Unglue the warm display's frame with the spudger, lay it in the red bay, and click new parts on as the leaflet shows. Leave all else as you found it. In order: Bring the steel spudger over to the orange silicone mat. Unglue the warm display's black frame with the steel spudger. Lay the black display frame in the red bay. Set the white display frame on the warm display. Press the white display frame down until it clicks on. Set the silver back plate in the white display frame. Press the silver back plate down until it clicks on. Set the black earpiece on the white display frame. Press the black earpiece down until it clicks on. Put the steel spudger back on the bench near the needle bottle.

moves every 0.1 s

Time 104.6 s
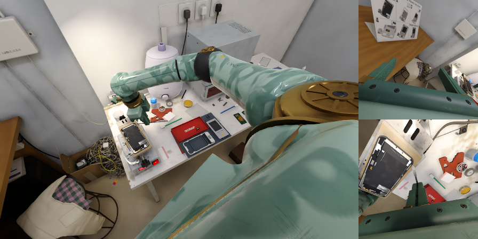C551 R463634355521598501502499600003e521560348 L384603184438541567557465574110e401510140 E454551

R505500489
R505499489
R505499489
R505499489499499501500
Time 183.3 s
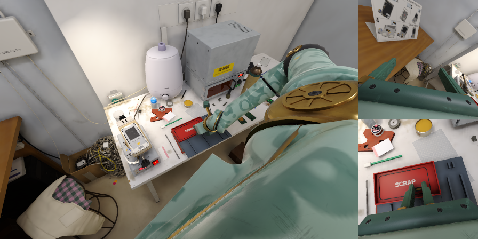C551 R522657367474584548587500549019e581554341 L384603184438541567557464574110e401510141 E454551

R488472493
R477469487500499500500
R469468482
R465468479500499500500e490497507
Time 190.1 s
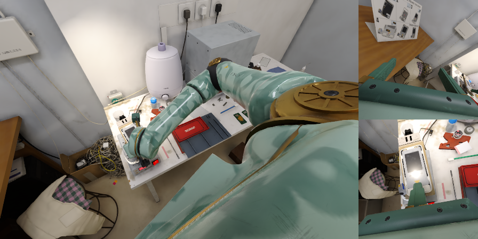C551 R459634328469584545582500557000e530567348 L384603184438540567557464574110e401510141 E454551

hold
hold
hold
hold
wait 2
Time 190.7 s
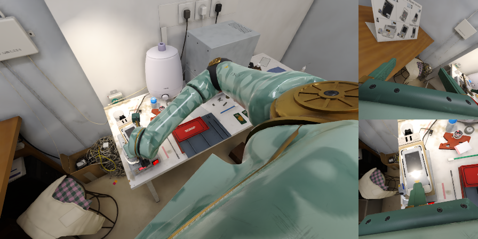C551 R459634328469584545582500557000e530567348 L384603184438540567557464574110e401510141 E454551

hold
hold
hold
hold
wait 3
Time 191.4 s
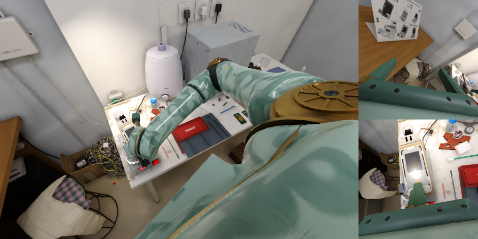C551 R459634328469584545582500557000e530567348 L384603184438540567557464574110e401510141 E454551

hold
hold
R501495500
R504487501500500500510
R516484505502502502500
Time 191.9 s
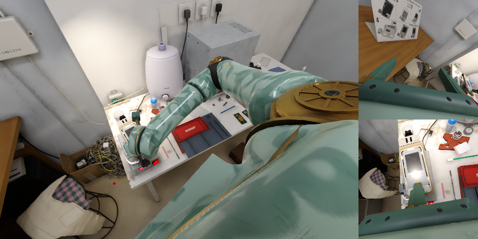C551 R460631328469584545582500557000e531566348 L384603184438541567557464574110e401510141 E454551

R532490509503504502522
R543499512504505503500
R544508513505506503500
R540520511504505502500
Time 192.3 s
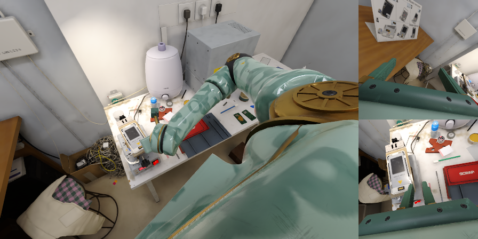C551 R475630333469580552586500551022e545565349 L384603184438540567557464574110e401510141 E454551

R534530509503503501500
R530539508502502501500e518508494
R527543506501502501500e511510494
R521539505501501501500
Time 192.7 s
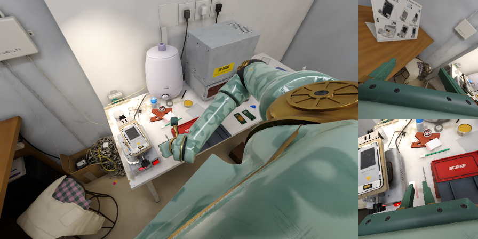C551 R488645336470577555588500548022e553568347 L384603184438541567557464574110e401510141 E454551

R516532503
R509524502
R504518500500501500500
R500510500
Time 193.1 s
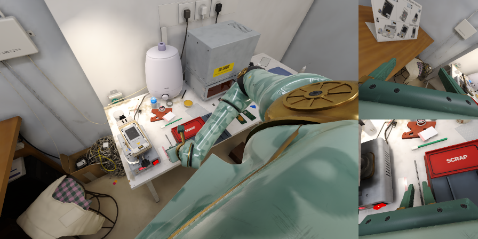C551 R492656337470577556588500547022e554572345 L384602184438541567557464574110e401510141 E454551

R500503499500500500500
R500500500
hold
hold
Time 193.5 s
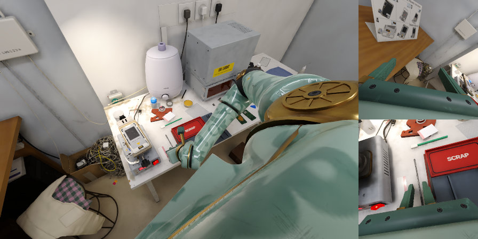C551 R492657337470577556588500547022e553573344 L384603184438540567557464574110e401510141 E454551

hold
hold
hold
hold
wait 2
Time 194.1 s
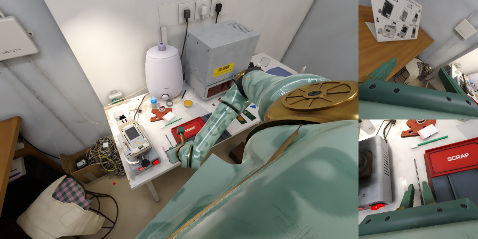C551 R492657337470577556588500547022e554573344 L384603184438541567557464574110e401510141 E454551

hold
hold
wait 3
R500501500
R501503500
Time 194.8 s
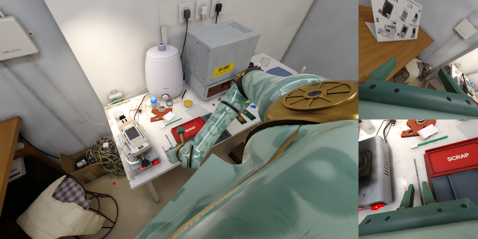C551 R492658337470577556588500547022e553573344 L384603184438541567557464574110e401510141 E454551

R501504500
R501504500
R501504500
R501504499
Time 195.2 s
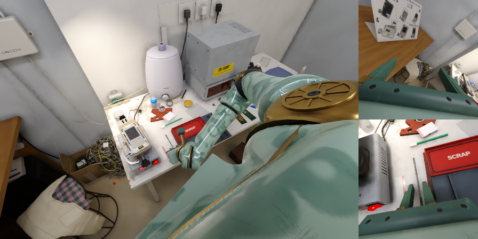C551 R492659338470577556588500547022e553574344 L384603184438541567557464574110e401510141 E454551

R500504499
R500503500
R500503500
R501503500
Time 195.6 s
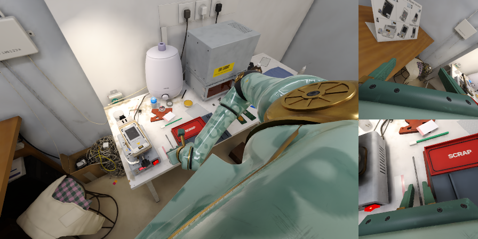C551 R492661338470577556588500547022e553575344 L384603184438541567557464574110e401510141 E454551

R501503500
R500500500
hold
hold
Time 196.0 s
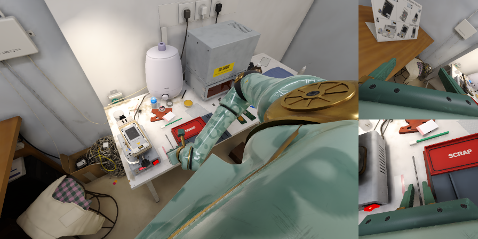C551 R492661338470577556588500547022e553575344 L384603184438541567557464574110e401510141 E454551

hold
hold
hold
R501500500500500500478
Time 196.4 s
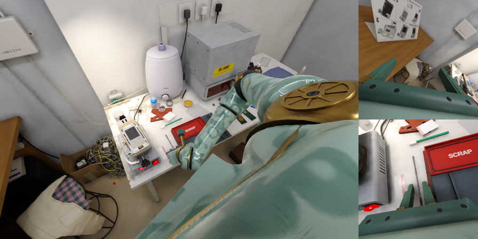C551 R492661337470577556588500547020e553575344 L384603184438541567557464574110e401510141 E454551

hold
hold
hold
hold
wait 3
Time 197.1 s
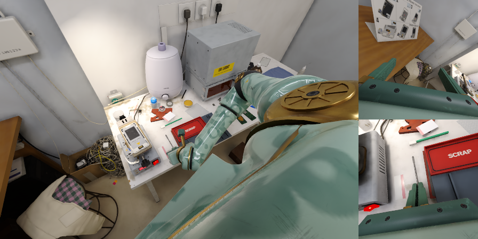C551 R493661338470577556588500547003e553575344 L384603184438541567557464574110e401510141 E454551

hold
hold
hold
hold
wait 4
